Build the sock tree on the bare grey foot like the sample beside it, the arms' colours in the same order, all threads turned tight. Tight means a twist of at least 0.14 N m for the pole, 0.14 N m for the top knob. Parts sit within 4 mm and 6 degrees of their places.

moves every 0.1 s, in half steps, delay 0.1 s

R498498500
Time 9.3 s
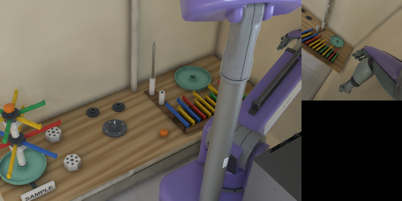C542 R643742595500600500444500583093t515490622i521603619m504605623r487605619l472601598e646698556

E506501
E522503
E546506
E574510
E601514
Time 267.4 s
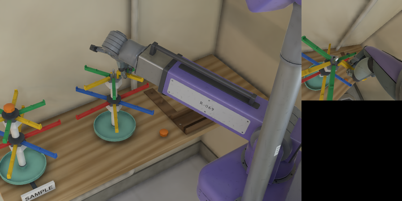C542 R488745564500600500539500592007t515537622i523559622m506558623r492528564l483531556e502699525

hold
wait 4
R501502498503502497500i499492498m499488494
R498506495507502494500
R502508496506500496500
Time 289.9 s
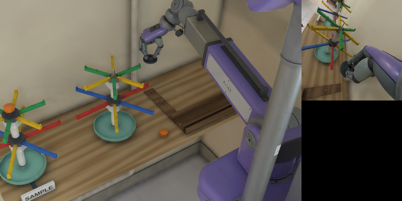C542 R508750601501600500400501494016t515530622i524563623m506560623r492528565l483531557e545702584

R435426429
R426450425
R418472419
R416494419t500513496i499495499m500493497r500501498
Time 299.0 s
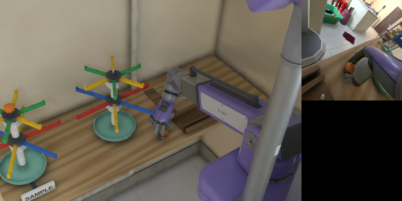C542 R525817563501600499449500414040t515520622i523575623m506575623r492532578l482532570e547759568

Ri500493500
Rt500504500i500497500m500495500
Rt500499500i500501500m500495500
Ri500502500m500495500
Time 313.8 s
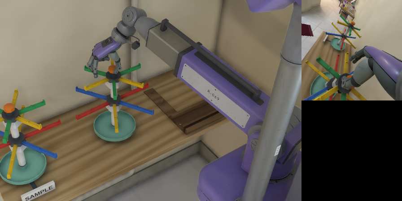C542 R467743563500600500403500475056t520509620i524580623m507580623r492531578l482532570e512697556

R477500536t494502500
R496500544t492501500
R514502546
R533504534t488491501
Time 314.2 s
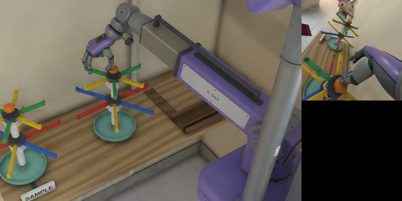C542 R463743568500600500403500475043t523522618i524580623m507580623r492531578l482532570e506696561

R544504520t487486501
R547504503t488480502
R545502487t492474503
R538500484t497469504
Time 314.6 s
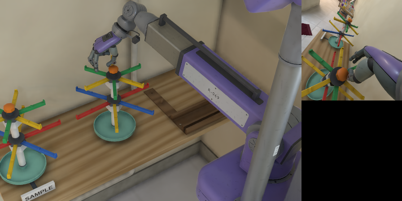C542 R469743571500600500403500475029t510537613i524580623m507580623r492531578l482532570e512697563

R528498491t500467505
Rt507466506
Rt509465507
R520498500t517464507
hold
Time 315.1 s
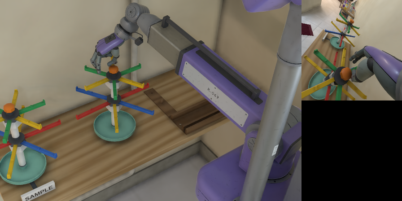C542 R470744569499600500404499473027t502539612i524580623m507580623r492531578l482532570e514697561

R518498495t520465507
R516498479t521464507
R511498466t524465506
R499500462t526464506
R488500468t531466506
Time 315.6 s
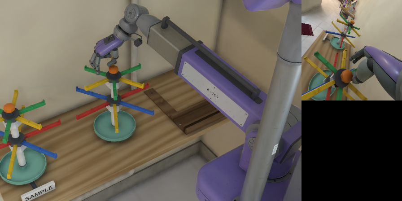C542 R469743567499600501404500473032t495533612i524580623m507580623r492531578l482532570e514696559

R480500482t531471506
R478504499t536477505
R482510520t532480504
R494512532t532486503
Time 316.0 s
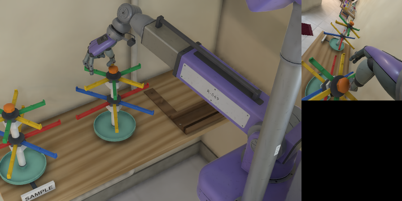C542 R464742565500600501404501473053t501512616i524580623m507580623r492531578l482532570e508695558

R513514534t530490501
R531514529t524490500
R543514517t519486500
R549512502t515484501
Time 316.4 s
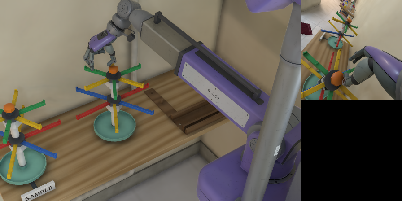C542 R465742572501600501404501474044t521521616i524580623m507580623r492531578l482532570e507695564

R549512485t512478502
R544512476t511476503
R533514486t508479503
R525516498499500502500t507481503
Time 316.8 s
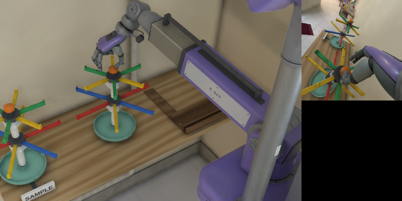C542 R472742569501600500403501474047t526518615i524580623m507580623r492531578l482532570e514695562

R518508504498496504500t493499504
R514498502499492502500t487508504
R508498501t487511504
Rt491509501
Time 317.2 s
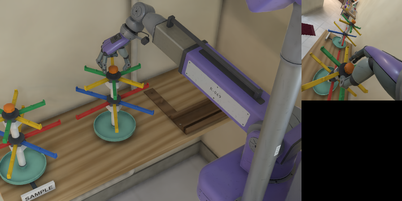C542 R476744570500600500404500471056t522510621i524580623m507580623r492531578l482532570e517697562

Rt494504501
hold
hold
hold
R491498496
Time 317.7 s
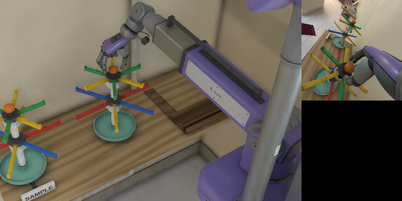C542 R476744570500600500404500471050t515515622i524580623m507580623r492531578l482532570e517697562

R480498491502500501500
R483498479
R491498467
R484500467500502500500
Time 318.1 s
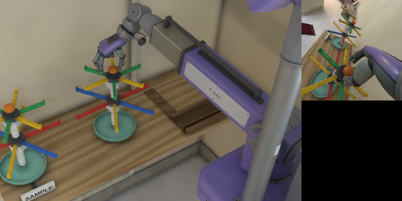C542 R473744568500600500404500471053t513512622i524580623m507580623r492531578l482532570e515697561

R470500474t504507499
R458498486t507511499
R454500499t509517498
R460500517t503522496
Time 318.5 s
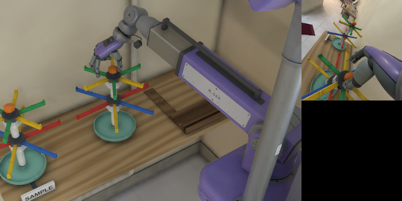C542 R469744564501600501404501472065t516501624i524580623m507580623r492531578l482532570e511697557

R474500534t496522495
R500502544500500500500t493512497
R523502541t491503499
R537500525t491496501
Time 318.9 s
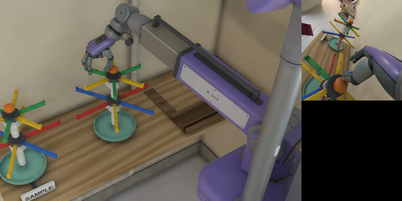C542 R463744568501600500404501472038t523527618i524580623m507580623r492531578l482532570e506697562

R543500511501502503500t490490503
R542500490t494484504
R537500475t498478505
R524502465t501472507
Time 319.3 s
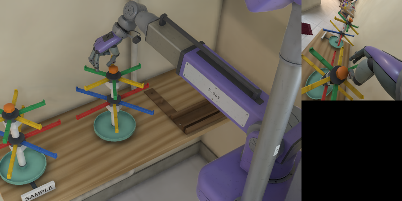C542 R469744571499600501404500473028t508537615i524580623m507580623r492531578l482532570e512697563

R512504459t506467508
R495508463t514467508
R483508470t522468507
R476508485496504498500t530471506
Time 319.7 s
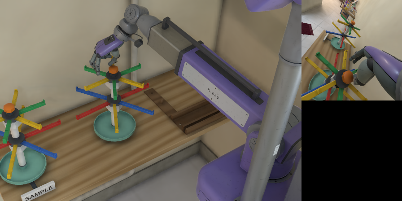C542 R469743565499600502404500472038t489527615i524580623m507580623r492531578l482532570e513696557

R473508501t536479505
R479508517t539486504
R491510529t541494502
R511510534t534498501
